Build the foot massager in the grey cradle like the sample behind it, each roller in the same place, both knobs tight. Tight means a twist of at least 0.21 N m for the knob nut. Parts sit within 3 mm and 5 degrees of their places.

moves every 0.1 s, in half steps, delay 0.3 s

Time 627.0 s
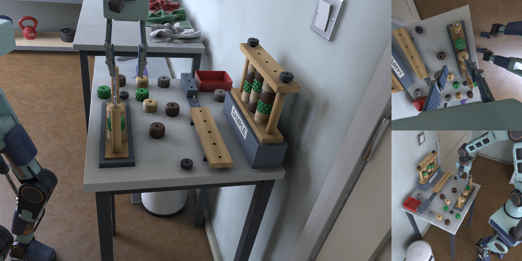C535 R468586435499600500402499479054e399464420

R542592503
R527594501
R513580500
R504556501
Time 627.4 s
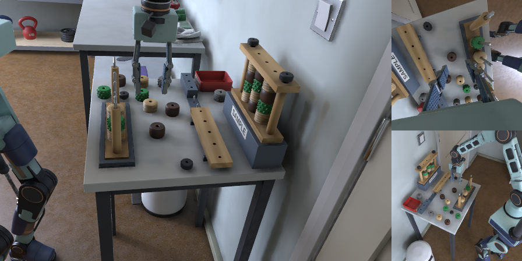C535 R483599435498600500402498479054e416476418

R500528500
R497512500
hold
hold
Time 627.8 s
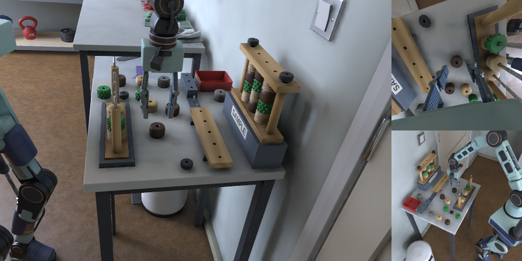C535 R487616436499600500402499479054e426486418

hold
R501520498
R503538500
R502544501
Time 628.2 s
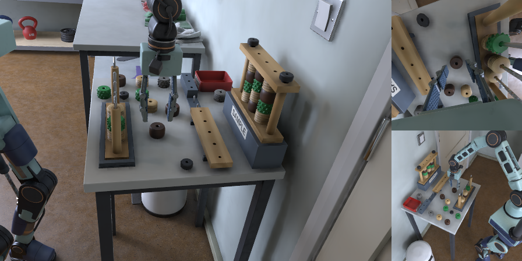C535 R486617436499600500402499479054e426486418

R500538500
R500520500
R500508500
hold
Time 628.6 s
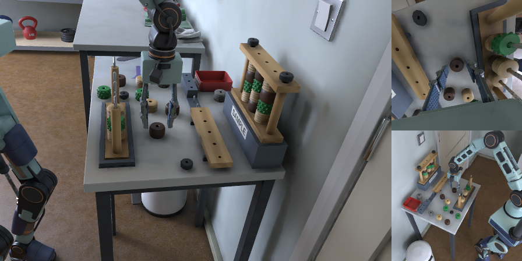C535 R487624436499600500402499479054e429490418

R499500502500500500476
R500500500
hold
hold
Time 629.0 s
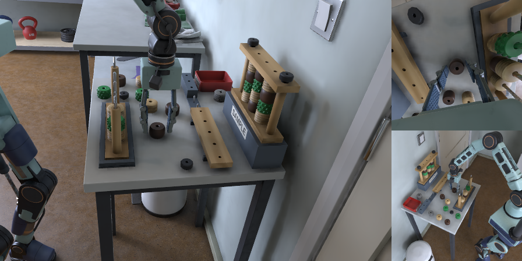C535 R487627436499600500402499479054e430492418

hold
hold
hold
hold
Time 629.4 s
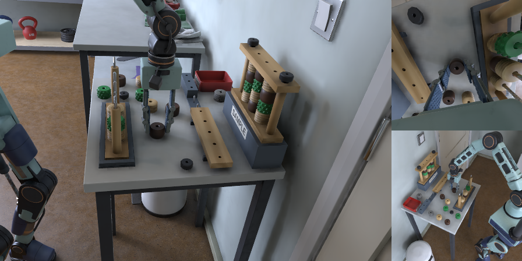C535 R487627436499600500402499479041e430492418

R500476500
R498450499
R493428497
R485416493
R479410488
R473410486
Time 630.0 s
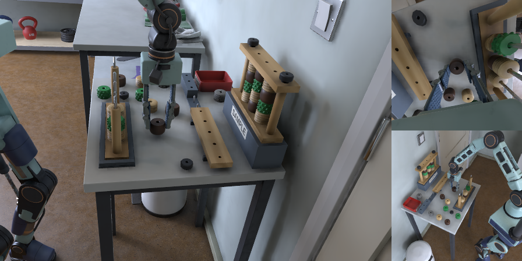C535 R486621436499600500402499479041e428488418

R467416484
R460420480
R450428475
R447438473
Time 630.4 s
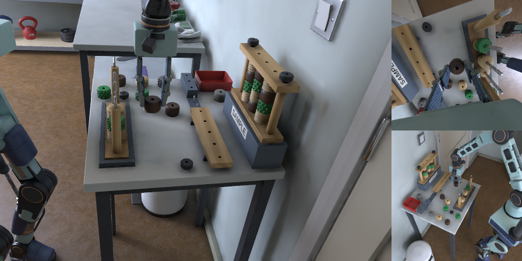C535 R482603433500600500402500479041e416476417

R455454476
R470472483
R486488491
R494496498
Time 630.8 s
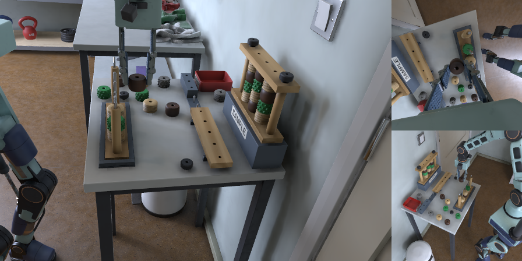C535 R472587428500600500402500479041e401465417

R497498497
hold
hold
hold
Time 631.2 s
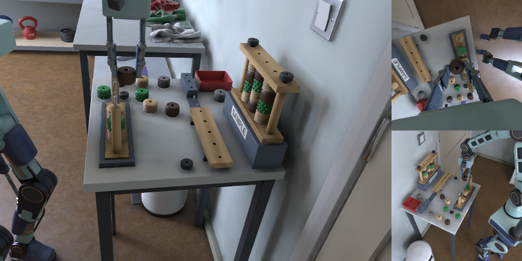C535 R468583426499600500402499479041e396463418

R491502492
R483504483
R476508478
R478512480
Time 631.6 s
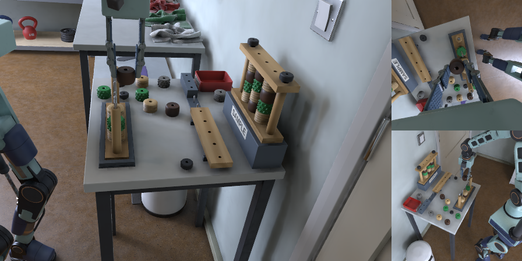C535 R467583426499600500402499479041e396463418

R486514486
R492516494
R497522497
R500528500
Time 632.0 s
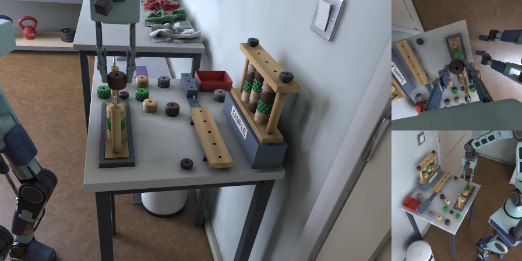C535 R463585421499600500402499479041e393461417

R500534500
R500542500
R500556500
R500566500
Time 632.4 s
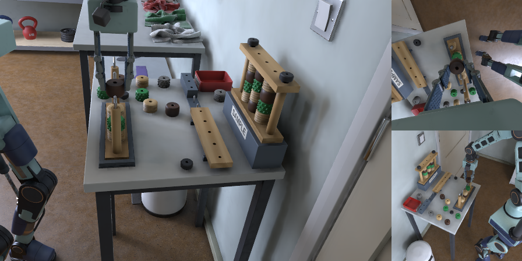C535 R462590421499600500402499479041e395463416

R500558500
R500538500501500498513
R499518502
R500506500
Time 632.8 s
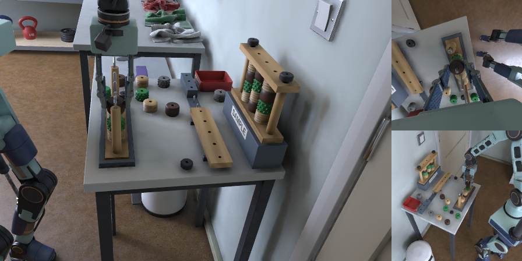C535 R462603421499600500402499479041e402467414

hold
hold
hold
R500470503
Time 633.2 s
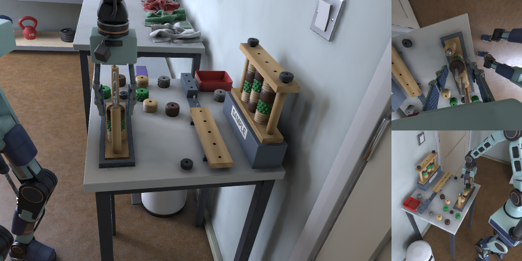C535 R462606421500600501402500479054e405469412

R499440507500498500500
R502418523500492500500
R504416542500486500500
R509426569500480500500
R509446587499474502500
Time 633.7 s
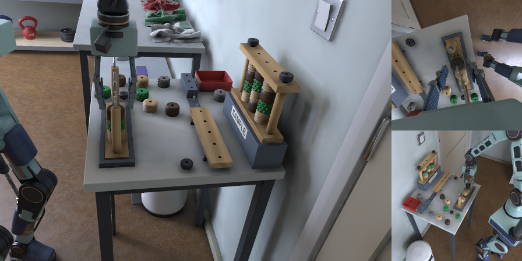C535 R462600422500600500402500478054e401466414

R512468600499470502500
R513486605502468501500
R511506604502468501500
R513522605502468501500
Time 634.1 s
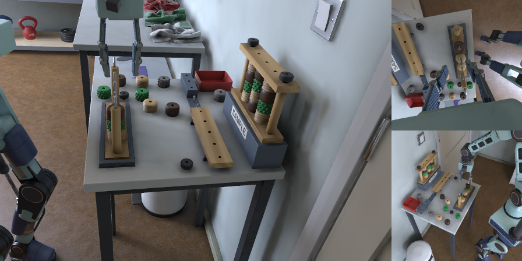C535 R464584435500600500407500464054e395462420

R512542600500472500500
R511558588501474498500
R508574579501476498500
R508580566501480498500
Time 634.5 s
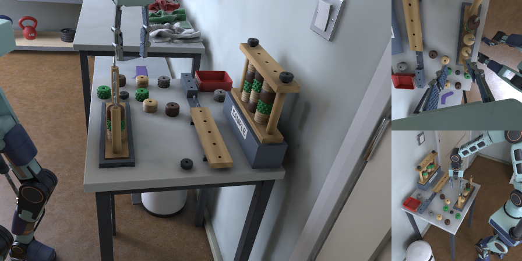C535 R466585458499600499418499443054e402465426

R506590559501482498500
R505590551501486498500
R504576534501490498500
R502556517501494498500
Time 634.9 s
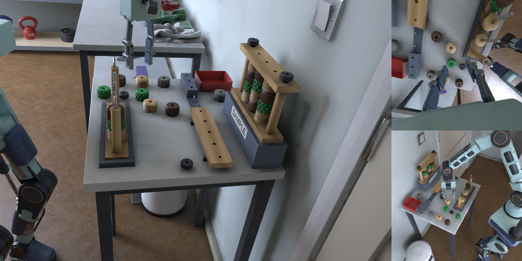C535 R468600475499600499430499429054e416474432

R502528504
R500512500
hold
hold
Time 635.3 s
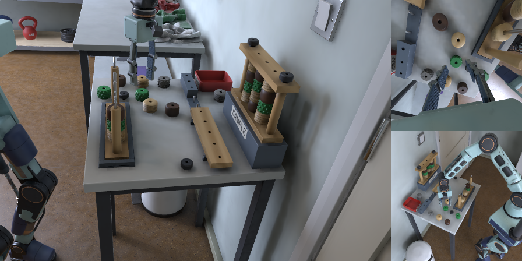C535 R469616483499600499436499424054e426484438

hold
R500520500
R500538500
R500544500
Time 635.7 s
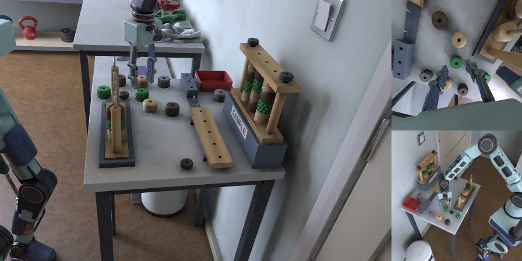C535 R469617483500600500436499423054e427485439

R500536500
R498522499
hold
R500500500
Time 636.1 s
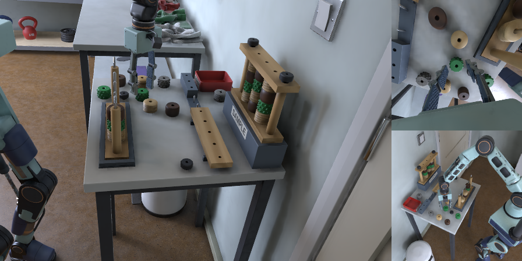C535 R469624483499600500436499423054e430488440

R500500500500500500476
hold
hold
hold
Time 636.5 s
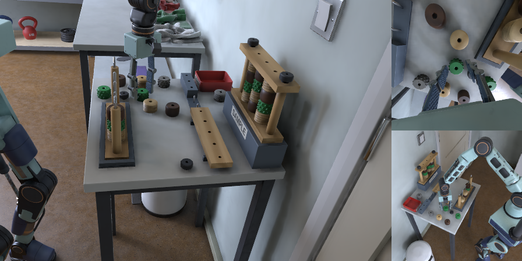C535 R469627483500600500436499423054e431490441

hold
hold
hold
hold
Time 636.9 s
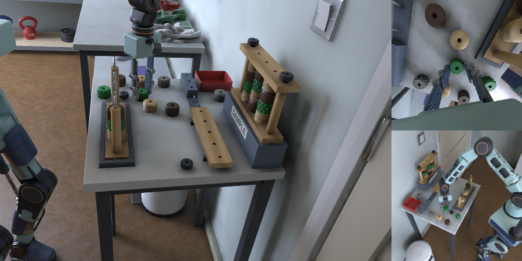C535 R469627483500600500436499423041e431490441

R500474497500502500500
R499446494500504500500
R496422486500508500500
R493410477500514500500
R493404471502518501500
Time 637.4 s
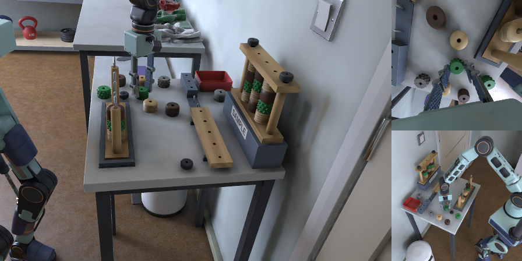C535 R469623483500600500435500424041e430488440

R492404468500520503500
R491410464499522502500
R490412458499524502500
R487420449499530502500
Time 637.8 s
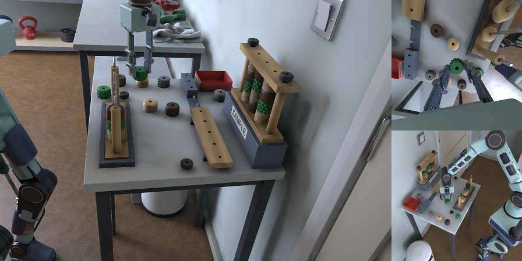C535 R468603477500600500427500432041e420477435

R485436442500536500500
R485464436500540500500
R484486433499540502500
R488498442500536503500
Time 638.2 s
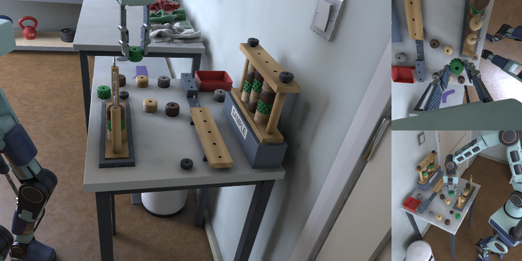C535 R465585468500600500414500448041e406466430

R491502457499528502500
R495502475500516500500
R498502490
hold
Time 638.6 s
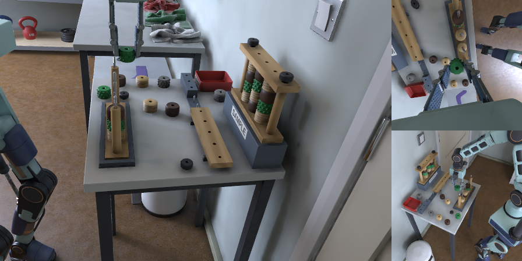C535 R462582455499600500403500474041e396461428

hold
R500500500
hold
hold
R490502490
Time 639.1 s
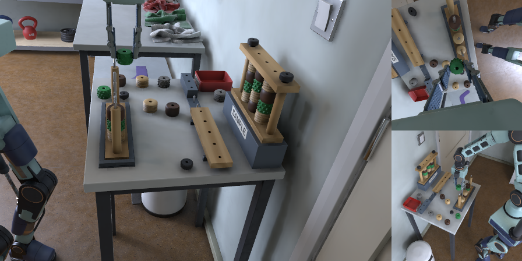C535 R462582452500600500402500478041e395461427

R481504479
R476508476
R476512478
R484516485499500502500
R493516492
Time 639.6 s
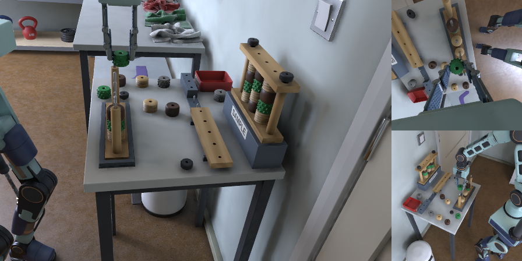C535 R459583450500600500402500478041e393460427

R498522499
R499528502
R500542500
R500558500
